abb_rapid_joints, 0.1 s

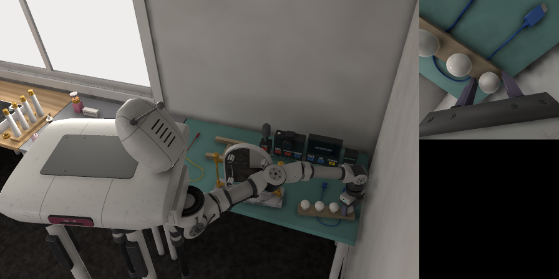R joints -43 92 117 34 66 77 -123, 866 325 41, 0 0 -100, 71 70 0, 54. Torso joints 613. Base. Camera 508 -795 1415, -15 74 -66, 99 14 -8
MoveAbsJ [-42.6,92.2,116.9,34.2,66.2,77.1,-123.2], vmax, fine, tool0;
g_MoveTo 54.0;
Set_torso [612.7];
Set_base [0.0,0.0,0.0];

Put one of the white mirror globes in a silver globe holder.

g_MoveTo 50.0;
Set_base [-0.2,0.0,0.0];
